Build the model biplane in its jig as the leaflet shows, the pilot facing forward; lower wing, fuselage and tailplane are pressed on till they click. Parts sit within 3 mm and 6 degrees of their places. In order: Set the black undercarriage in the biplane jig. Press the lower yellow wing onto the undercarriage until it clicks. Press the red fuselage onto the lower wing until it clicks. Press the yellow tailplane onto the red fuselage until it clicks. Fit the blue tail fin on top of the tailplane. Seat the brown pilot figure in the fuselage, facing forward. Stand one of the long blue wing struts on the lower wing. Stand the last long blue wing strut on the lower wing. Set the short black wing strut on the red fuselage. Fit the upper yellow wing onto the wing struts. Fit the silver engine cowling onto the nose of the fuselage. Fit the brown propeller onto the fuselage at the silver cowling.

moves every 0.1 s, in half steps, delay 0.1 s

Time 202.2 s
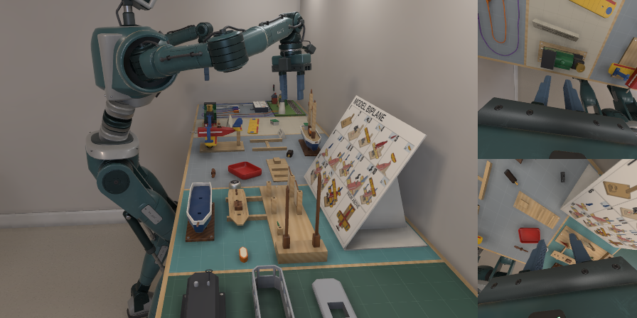C520 R544562550508599491572488432046e495521495 L465571707500600500505500400026e396535729

R537524512502566489500
R541528514502566489500 L500500500
R542532516503566490500
R544534514503566490500
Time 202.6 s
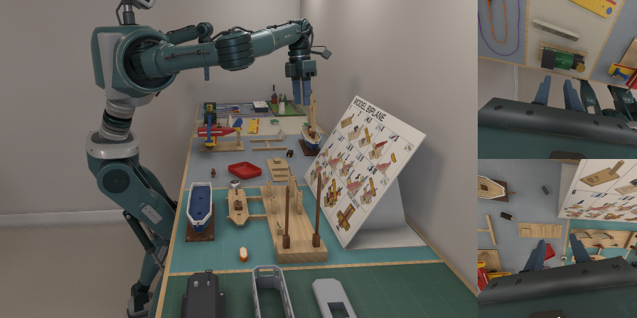C520 R553568553510599489530486406046e500522500 L465571707500600500505500400026e396535729

R545538516503566488500
R546546518503566488500
R548554516503566488500
R551566517504566489500
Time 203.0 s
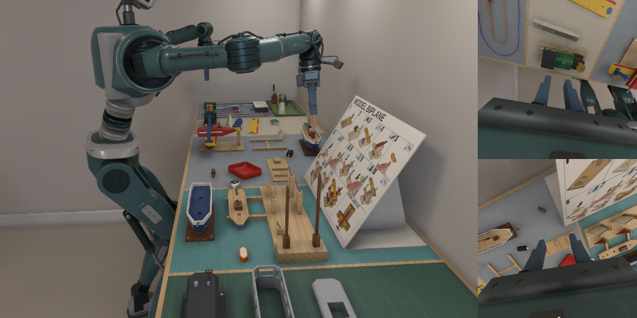C520 R564578557511598486474490404046e506527510 L465571707500600500505500400026e396535729

R551576517506564488500
R545588516503556488500e520532545
R537594512503546490500
R526588511502530493500
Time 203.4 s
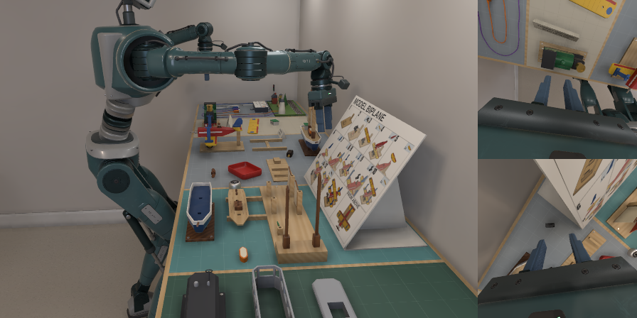C520 R573593560513598485437496422046e509532518 L465571707500600500505500400026e396535729

R514576505502518496500
R507556502500508497500
R503540500500502497500
R503522500
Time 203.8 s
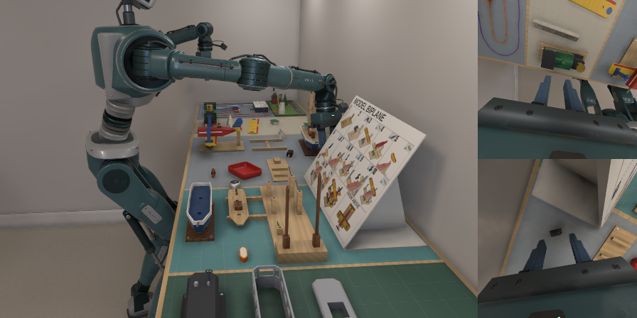C520 R577610562513598484425499433046e511540524 L465571707500600500505500400026e396535729

hold
R500500500500500500500
hold
hold
R506510501500498500497
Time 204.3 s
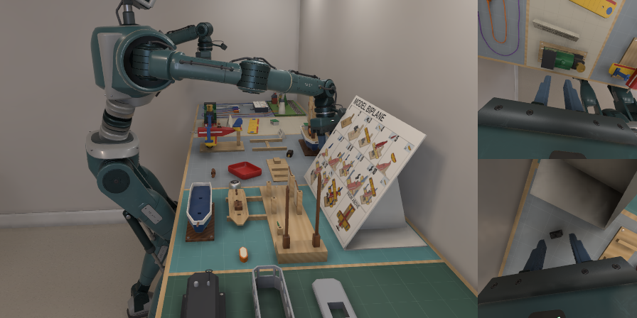C520 R577613562514598484425500433046e511542525 L465571707500600500505500400026e396535729

R510522500500496497497
R507538500
R503548498
R502542499
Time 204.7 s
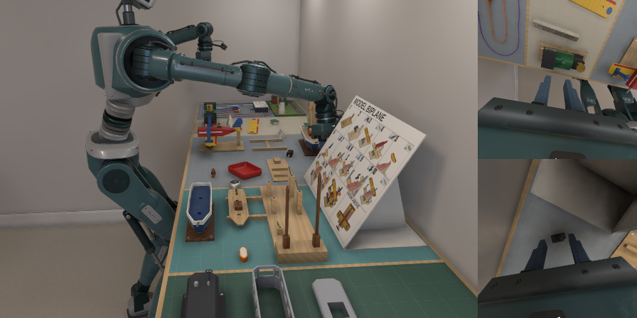C520 R578620562515598485427501432043e511546527 L465571707500600500505500400026e396535729

R501526502
R500510500
hold
hold
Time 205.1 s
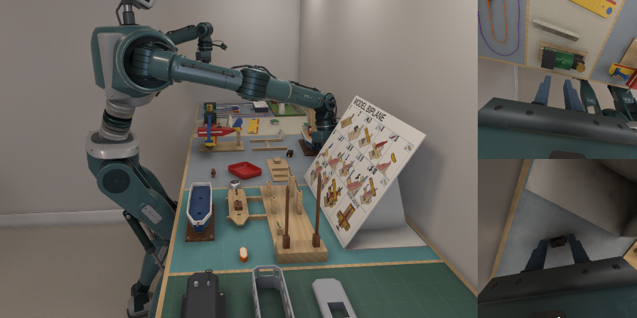C520 R579623562515598485427501432043e511547528 L465571707500600500505500400026e396535729

hold
R500502500
R500506500
R500508500
R501508502
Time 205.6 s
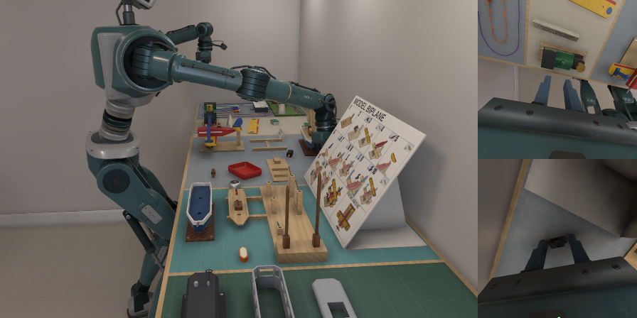C520 R578624562515598485427501432043e511548528 L465571707500600500505500400026e396535729

R501508502e502496506
R500508500
R500500500
hold
